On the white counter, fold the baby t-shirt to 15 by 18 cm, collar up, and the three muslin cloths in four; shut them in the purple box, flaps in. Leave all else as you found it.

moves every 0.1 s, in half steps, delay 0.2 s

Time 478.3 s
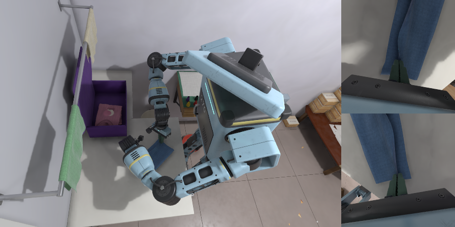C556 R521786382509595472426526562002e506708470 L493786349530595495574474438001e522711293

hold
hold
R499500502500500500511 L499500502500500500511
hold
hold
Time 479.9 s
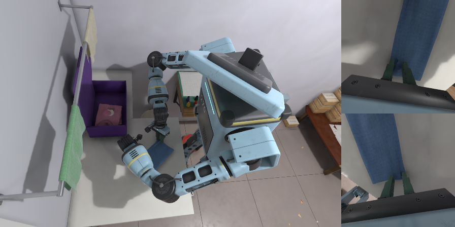C556 R518787385508596474426523563022e506707472 L490787352528596497574476438022e521711297

R484502513504500506500 L484502511505500504500
R484502511 L486500507505500504500
R490498509502500505500 L488498503503500503500
R491492505502500505500e494488499 L490492502503500503500
R495484502502500505503 L491484501505500504503
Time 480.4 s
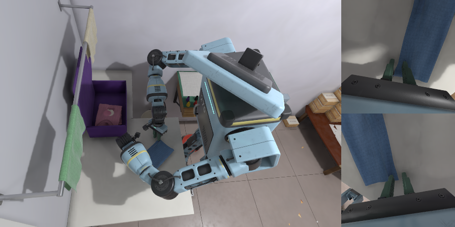C556 R513787389504597477425518563022e506706473 L486787355524597501575482437022e521711299

R495478502502500505500 L491478496
R495472502501500507500 L491472496504500502500
R495470502501500507500 L494470499506500502500
R496470500502502505503 L494472498506500502503
R494474499 L497474497506500501500
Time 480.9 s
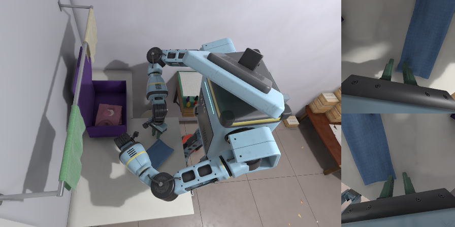C556 R512781389498598478424513564025e505702474 L483781355521598504576486436025e520708295

R492478499499498502500 L498476495506498501500
R490482498499496502500 L501482494506496502500
R489484495499492502503 L502486490504490502500
R489486491497486501500 L504486486504486500500
R485486489497482501500 L504486480506482501504
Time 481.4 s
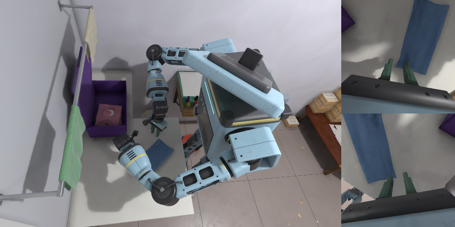C556 R510775389495598479423510563031e503699474 L483775354519598510577491437028e521706290

R484488487497478503500 L506488476506478501500
R485488485496474505500e491478492 L509488473507474499500
R483488484496472505500 L510488472507470499500
R482488481496470505503 L508488471504468500500
R480490481494468504500 L509490469505466498500
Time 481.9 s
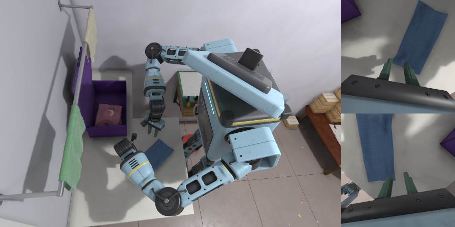C556 R506772386498597475412510546031e501694472 L485772348517597519588494454032e527706279

R481490479494466504500 L508490471505466498504
R479490478494466504500 L511492470504466500500
R479492478496466505503 L510492472504466500500
R481494479496468505500 L511494474504468500500
R482496477497470503500 L512496477504468500500
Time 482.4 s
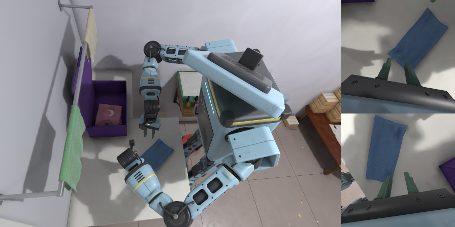C556 R501769380503595470402508516037e499690469 L487769340510596528599495484036e535706268

R482496477495472502500 L511498481504470500500
R482498477495472502500 L509500484504472500503
R484500478497474503500 L510500487504474500500
R484502478497476503500 L512502488504474502500
R484504476496476500500 L512504488504476502500
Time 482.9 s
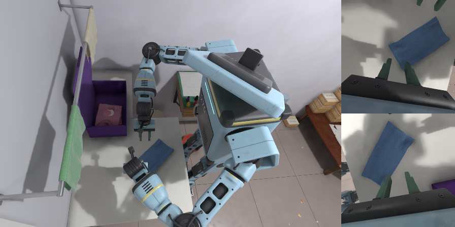C556 R496768374509594468401505488037e497690463 L490768334501594533599494512039e543706260

R483504473496474500500 L514504488504476502500
R484504471497474501500 L515504491504474502500
R484508471498476499500 L515506491504474502500
R484508471496476498500 L517508490504474502500
R485508469496474498500 L517508490504474502500
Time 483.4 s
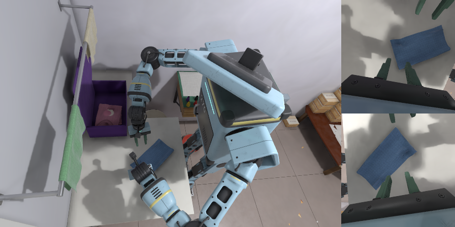C556 R492769367516593468406504465037e497693455 L494769331492593536593495535039e550706255

R486510468496474498500 L518508493504474502500
R485512465496474498500 L518510495505474504500
R482512466496474498500 L520514493505474504500
R483514464497474497500 L522514494504474502500
R484516462497474497500 L521514496504474502500e522504490
